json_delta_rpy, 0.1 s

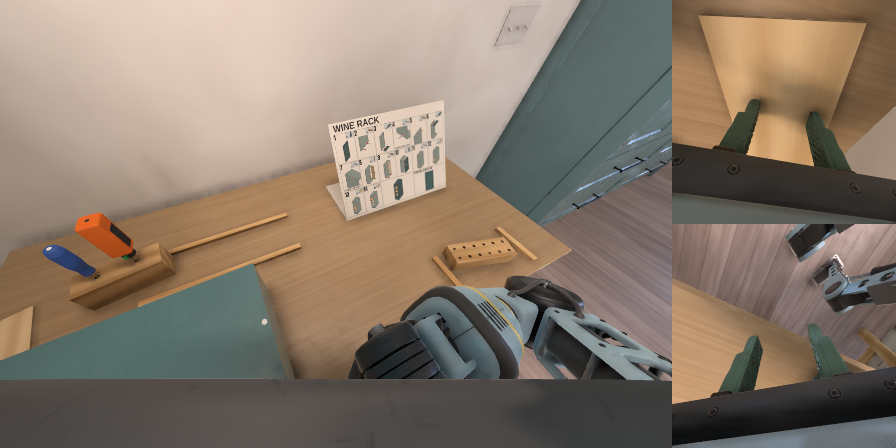R 208 -62 105, -1 1 -100, -91 43 1, 50. L 226 718 20, 24 12 -96, -45 89 0, 50. Base. Head 0 50. Camera 180 -1 572, 64 0 -77, 0 -100 0

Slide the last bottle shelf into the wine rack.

{"left": {"position": {"x": -10.2, "y": -4.7, "z": -0.1}, "rotation": {"roll": 0.2, "pitch": 0.0, "yaw": -0.3}}}
